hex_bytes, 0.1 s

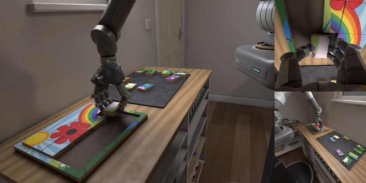R -123 323 695, -3 100 2, -86 -3 50, 48, tips 0 -38 175, 30 34 178, 0 33 178, -30 33 178. Base. Camera 385, -3 36 93, 100 8 0

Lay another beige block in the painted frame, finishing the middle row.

8037FC837800800800C80800800800800800800800800800800800800800800800
